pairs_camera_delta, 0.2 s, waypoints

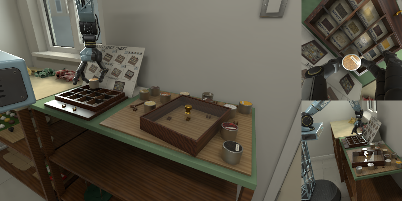R -326 -120 978, -4 92 39, -94 9 -32, 48, tips 0 -38 175, 30 98 176, 0 34 177, -30 102 174. Base. Camera 381, 0 -92 -40

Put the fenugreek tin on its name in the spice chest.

position x=+3 y=+24 z=+6 rotation rx=+0.1 ry=+0.6 rz=+0.2 grip=-14 thumb thumb_x=+0 thumb_y=+33 thumb_z=-12 index index_x=+0 index_y=+0 index_z=+0 middle middle_x=+0 middle_y=-48 middle_z=-22 ring ring_x=+0 ring_y=+7 ring_z=-4 | base forward=+0 left=+0 turn_left=+0.0
